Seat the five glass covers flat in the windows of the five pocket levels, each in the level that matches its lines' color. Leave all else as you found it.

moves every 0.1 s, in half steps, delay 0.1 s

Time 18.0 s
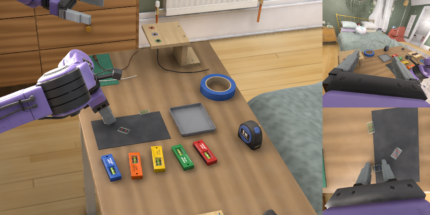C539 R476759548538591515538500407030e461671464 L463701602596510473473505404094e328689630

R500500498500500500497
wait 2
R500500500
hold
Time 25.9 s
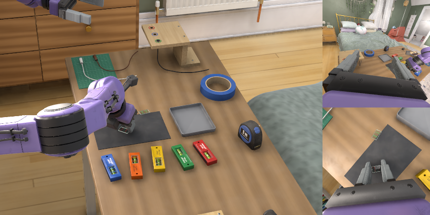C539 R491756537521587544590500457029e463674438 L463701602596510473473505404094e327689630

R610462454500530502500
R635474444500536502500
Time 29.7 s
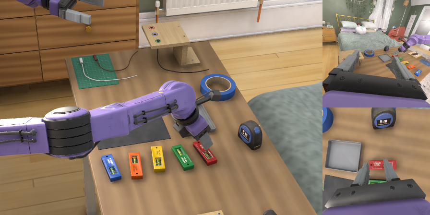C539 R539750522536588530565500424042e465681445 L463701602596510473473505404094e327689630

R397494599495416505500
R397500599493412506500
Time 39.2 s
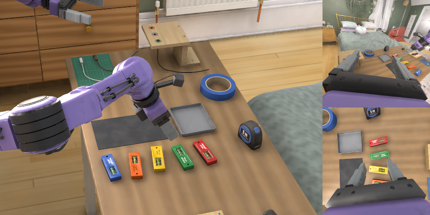C539 R518733508544588518539500408060e456661427 L463701602596510473473505404094e328689630

done
